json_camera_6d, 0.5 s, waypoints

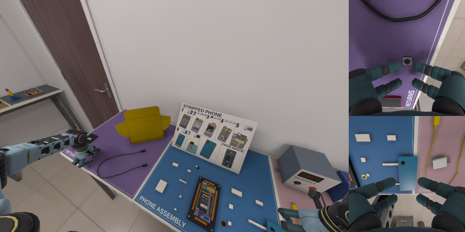R 388 370 365, 0 79 61, 90 27 -34, 36, tips 19 -26 110, 19 26 110, -19 26 110, -19 -26 110. L -516 267 707, -16 75 65, -36 57 -74, 18, tips 19 17 109, 19 -17 109, -19 -17 109, -19 17 109. Base. Camera 646, 0 -80 -61
{"right": {"position": [0.388, 0.370, 0.365], "rotation": [0.436, -0.545, 0.717, 0.900, 0.267, -0.344], "gripper": 0.036, "thumb": [0.019, -0.026, 0.110], "index": [0.019, 0.026, 0.110], "middle": [-0.019, 0.026, 0.110], "ring": [-0.019, -0.026, 0.110]}, "left": {"position": [-0.516, 0.267, 0.707], "rotation": [0.920, 0.350, -0.177, -0.358, 0.565, -0.743], "gripper": 0.018, "thumb": [0.019, 0.017, 0.109], "index": [0.019, -0.017, 0.109], "middle": [-0.019, -0.017, 0.109], "ring": [-0.019, 0.017, 0.109]}, "base": [0.000, 0.000, 0.000]}

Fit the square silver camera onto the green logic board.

{"right": {"position": [0.388, 0.370, 0.364], "rotation": [0.436, -0.545, 0.717, 0.900, 0.267, -0.344], "gripper": 0.036, "thumb": [0.019, -0.026, 0.110], "index": [0.019, 0.027, 0.111], "middle": [-0.019, 0.026, 0.110], "ring": [-0.019, -0.026, 0.110]}, "left": {"position": [-0.517, 0.273, 0.712], "rotation": [0.921, 0.349, -0.173, -0.354, 0.566, -0.744], "gripper": 0.018, "thumb": [0.019, 0.017, 0.109], "index": [0.019, -0.017, 0.109], "middle": [-0.019, -0.017, 0.109], "ring": [-0.019, 0.017, 0.109]}, "base": [0.000, 0.000, 0.000]}
